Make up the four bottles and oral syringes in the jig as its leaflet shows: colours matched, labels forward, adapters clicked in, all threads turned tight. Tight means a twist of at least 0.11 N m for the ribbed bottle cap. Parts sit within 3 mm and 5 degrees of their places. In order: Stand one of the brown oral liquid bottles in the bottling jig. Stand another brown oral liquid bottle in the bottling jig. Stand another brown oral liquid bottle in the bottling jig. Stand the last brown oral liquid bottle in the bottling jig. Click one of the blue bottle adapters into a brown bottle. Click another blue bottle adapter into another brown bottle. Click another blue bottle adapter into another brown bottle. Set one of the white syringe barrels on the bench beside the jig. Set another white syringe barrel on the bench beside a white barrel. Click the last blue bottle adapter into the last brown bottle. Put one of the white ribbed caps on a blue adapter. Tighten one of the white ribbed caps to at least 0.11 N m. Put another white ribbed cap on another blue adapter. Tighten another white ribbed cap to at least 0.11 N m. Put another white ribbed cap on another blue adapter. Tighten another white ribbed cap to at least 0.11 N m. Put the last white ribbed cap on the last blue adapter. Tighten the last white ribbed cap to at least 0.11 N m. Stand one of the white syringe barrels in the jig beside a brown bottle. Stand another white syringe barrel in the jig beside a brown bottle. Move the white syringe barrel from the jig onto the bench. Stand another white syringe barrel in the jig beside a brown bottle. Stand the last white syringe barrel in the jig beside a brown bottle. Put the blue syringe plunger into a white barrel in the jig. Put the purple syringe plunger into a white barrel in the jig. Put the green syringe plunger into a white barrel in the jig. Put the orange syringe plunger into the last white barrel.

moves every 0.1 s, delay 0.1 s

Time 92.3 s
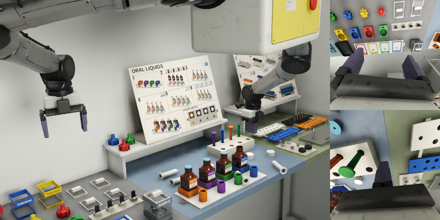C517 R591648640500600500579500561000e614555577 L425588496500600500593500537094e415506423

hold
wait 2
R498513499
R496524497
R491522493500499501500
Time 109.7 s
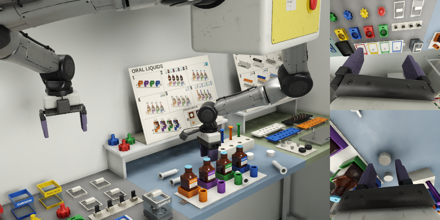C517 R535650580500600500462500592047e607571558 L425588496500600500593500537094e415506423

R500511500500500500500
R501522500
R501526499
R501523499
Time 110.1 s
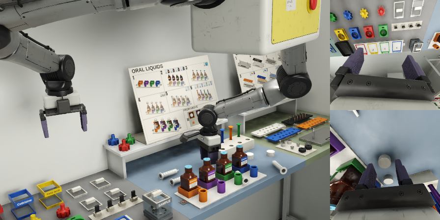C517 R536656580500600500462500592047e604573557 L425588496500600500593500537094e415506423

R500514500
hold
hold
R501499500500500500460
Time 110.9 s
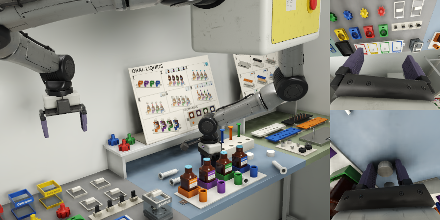C517 R536661580500600500462500592039e602574556 L425588496500600500593500537094e415506423

R500500500500500500466
hold
hold
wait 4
R499486498500493500500
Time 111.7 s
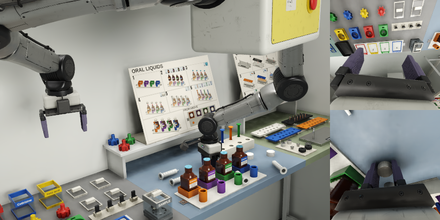C517 R536661580500600500462500592031e602574556 L425588496500600500593500537094e415506423

R497471494500483499500
R493462489500469499500
R489459483500458500500
R488462478500453500500
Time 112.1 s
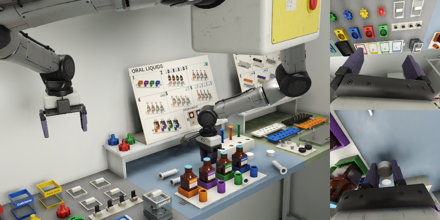C517 R534649576500600501434500575031e607568563 L425588496500600500593500537094e415506423

R488469476500451500500
R486476474499451500500
R485481473499451500500
R485486472500451500500e486497511
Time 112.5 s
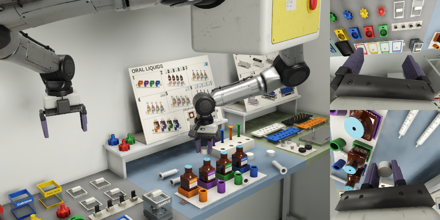C517 R529637567500600501402500521031e606564570 L425588496500600500593500537094e415506423

R485491471500451500500e482500508
R484494469500452499500e479500507
R483494470500452500500e476500507
R483495470499451500500e474500506
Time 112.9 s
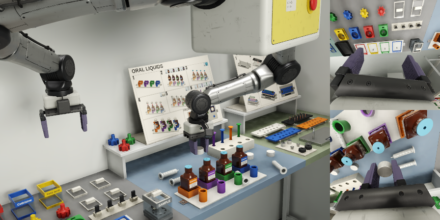C517 R522632553500600501418501443031e596563575 L425588496500600500593500537094e415506423

R484496469499451500500
R484495470500451500500
R484497471500453500500
R487504477500461500500
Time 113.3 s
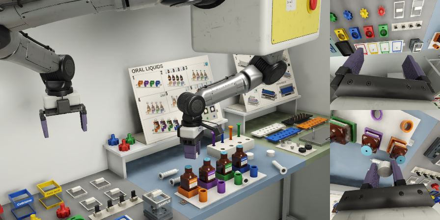C517 R516630540500600501476501403031e584563576 L425588496500600500593500537094e415506423

R492510484500470500500
R496508493500483500500
R499503498
hold
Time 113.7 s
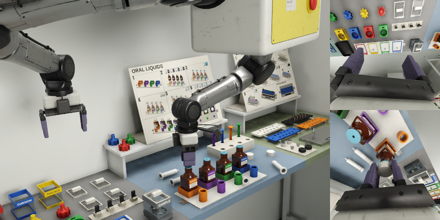C517 R513633534500600501513501401031e578563576 L425588496500600500593500537094e415506423

hold
R500502500
R500505500
R500506500
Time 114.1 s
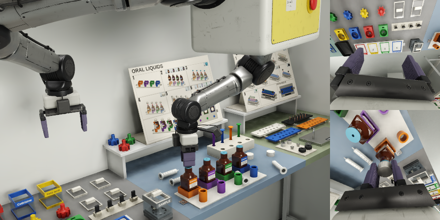C517 R513634534500600500513500401031e578563576 L425588496500600500593500537094e415506423

R500505500
R500505500
R500505500
hold
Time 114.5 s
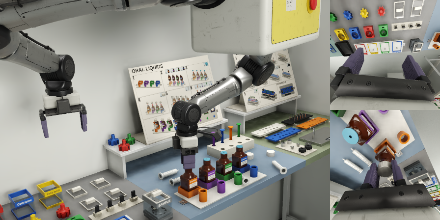C517 R513636534500600500513500401031e578564575 L425588496500600500593500537094e415506423

R501501500
hold
hold
R500503500
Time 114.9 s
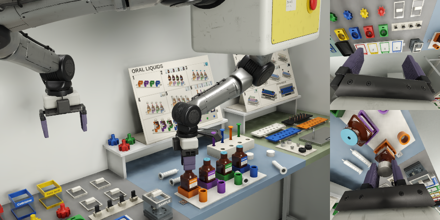C517 R513637534500600500513500401031e578564575 L425588496500600500593500537094e415506423

R500505500
R500504500
hold
R500502500500500500500
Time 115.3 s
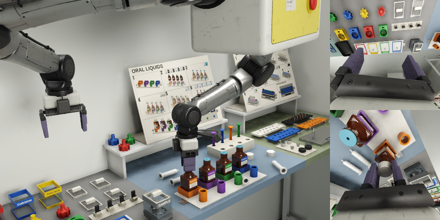C517 R513637534500600500513500401031e578564575 L425588496500600500593500537094e415506423

hold
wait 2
R500502500500504500500
R500502500500524500500
R500502500500547500500e516515481
